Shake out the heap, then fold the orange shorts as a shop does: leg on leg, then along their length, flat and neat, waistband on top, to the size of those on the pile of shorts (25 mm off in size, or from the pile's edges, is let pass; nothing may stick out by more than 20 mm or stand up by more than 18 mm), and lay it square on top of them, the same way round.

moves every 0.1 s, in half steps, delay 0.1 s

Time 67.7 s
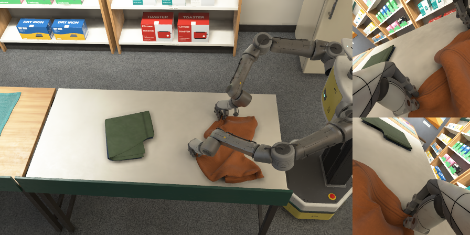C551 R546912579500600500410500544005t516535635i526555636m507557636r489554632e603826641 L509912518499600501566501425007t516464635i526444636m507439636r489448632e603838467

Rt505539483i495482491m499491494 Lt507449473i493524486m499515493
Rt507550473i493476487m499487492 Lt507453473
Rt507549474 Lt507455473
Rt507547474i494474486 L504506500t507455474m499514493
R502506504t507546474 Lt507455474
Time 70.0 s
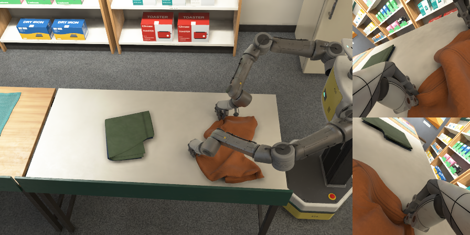C551 R546912579500600500410500544000t517541635i526555636m504554635r489551631e603826641 L509912517500600501566501425000t517458634i526442636m507440635r489448632e603838466

R498466508501496503500t507546473 L508464498500494500500t507455474
R499452509501496503500t507545473 L511448497501492503500t507455474
R502446508501496503500t507545473 L514440497501490503500t507455474
R501444510502496501500t507545473 L516440496502490501500t507455474
R499442509502496501500t507545474 L515438498502490501500t506455474e511458486
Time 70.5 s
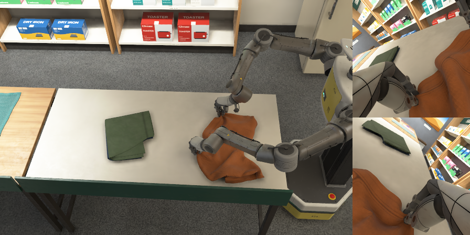C551 R545903581499600500409499541000t517541634i526555636m504553634r489551631e604821644 L511903516499600501570501429000t517457634i526442636m507440635r489448632e606831461

R498438511501496503500t507545474 L516438496500488500500t506455474
R501436510501494503500t507545474 L518432497501488503500t506455474
R503432511501494503500t507545474 L523430497502488504500t506455474
R505428510501494505500t507545474 L525428497504486505500t506455474
R507426511502492508500t507545474 L530428497504484505500t506455474
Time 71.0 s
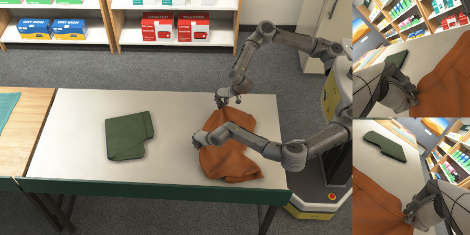C551 R545886583496600501407496536000t517541634i526555636m504553634r489551631e608809649 L515885515496600502578504437000t517457634i526442636m507440635r489448632e612817453

R509424512504492509500t507545474 L533426496505484508500t506455474e531458472
R511422513504492509500t507545474 L536424494504484509500t506455474e534458471
R513420513503490511500t507545474 L541422494504484509500t506455473
R513418513503490511500t507545474 L543422495504484509500t506455473
R516416512503492511500t507545474 L545422495505482508500t506455473
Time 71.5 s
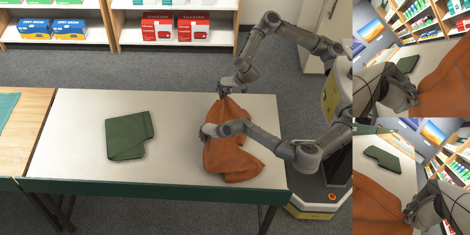C551 R546868586488599503405487530000t517541634i526555636m504553635r489551631e612800654 L523868514489599505585512449000t517457634i526442636m507440636r489448632e621808446

R517416510503492511500t507545474 L545422495506482509500t506455474
R519416511503490511500t506545474 L548420494505482510500t506455474
R521416512503490511500t506545474 L550420495505482510500t506455473
R522414511503490511500t506545474 L549418497504482509500t506455473i493528485e536470482
R521414508504490512500t506545474 L549418497505482508500t506456473
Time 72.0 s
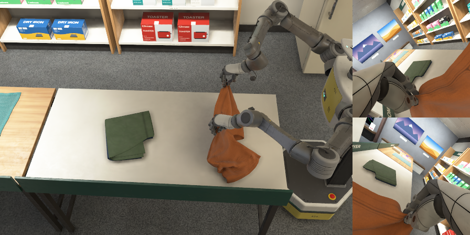C551 R550846588477597504405477521000t517541634i526555636m504553635r489551631e620789661 L534847512479597507591522464000t517457634i526442636m507440636r489448632e632803437

R522416506503492511500t506545474 L547418496505484508500t506456473
R521416504503494511500t506545474 L544418496504486509500t506456473
R522418502503494511500t506545474 L543418498503488511500t506456473m498515492
R524418503503496511500t506545474 L543418498503490511500t506456474
R527418502501496510500t506545474 L543418498501492510500t506456474
